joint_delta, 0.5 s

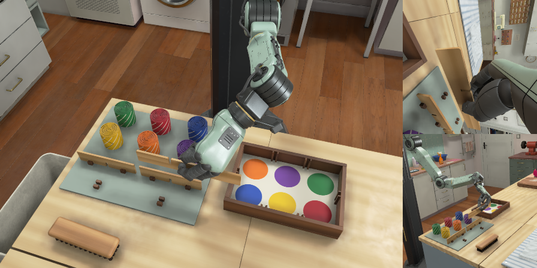R joints 11 30 75 -47 -73 -2, 698 -301 130, -29 -65 -70, 91 -41 1, 0, tips 19 47 148, 31 65 150, 8 66 149, -13 51 68. Torso joints 747. Camera 1175 -313 801, -64 6 -76, 13 99 -3

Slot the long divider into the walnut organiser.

R381507487450414577500t503524490i497487495m499489494r500500500
